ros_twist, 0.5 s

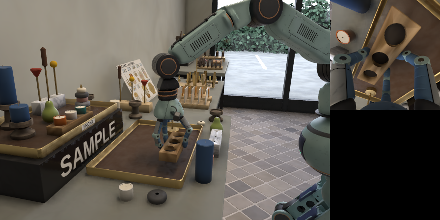R 436 404 71, -8 -1 -100, 97 23 -8, 58, tips 0 -45 147, 26 21 145, -25 21 145. Base. Camera 74 1124 428, 45 -84 -29, -88 -47 1

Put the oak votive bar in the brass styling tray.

twist: {linear: {x: 0.027, y: -0.126, z: -0.068}, angular: {x: -0.01, y: -0.03, z: -0.01}}
gripper: {position: 0.043}
thumb: {thumb_x: 0.000, thumb_y: 0.000, thumb_z: 0.000}
index: {index_x: 0.000, index_y: 0.000, index_z: 0.000}
middle: {middle_x: 0.000, middle_y: 0.000, middle_z: 0.000}
cmd_vel: {linear: {x: 0.000, y: 0.000}, angular: {z: 0.000}}
